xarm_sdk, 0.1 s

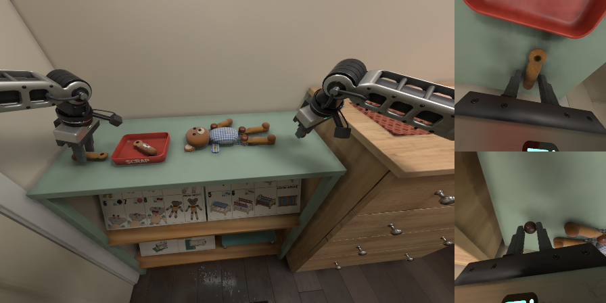R 541 -282 54, 40 -5 -92, -35 92 -20, 25. L 526 386 23, 0 34 -94, -100 -1 0, 36. Base. Camera 123 -7 372, 73 -6 -68, -8 -100 0
right.set_servo_cartesian([540.7, -282.4, 53.8, -167.6, 20.3, -154.8])
right.set_gripper_position(191)
left.set_servo_cartesian([526.2, 386.0, 23.2, 180.0, 19.8, -89.5])
left.set_gripper_position(278)
base.move(0.0, 0.0, 0.0)

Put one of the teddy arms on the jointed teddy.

right.set_servo_cartesian([540.6, -282.4, 53.8, -167.6, 20.3, -154.9])
right.set_gripper_position(146)
left.set_servo_cartesian([526.1, 388.0, 18.6, 180.0, 19.8, -89.4])
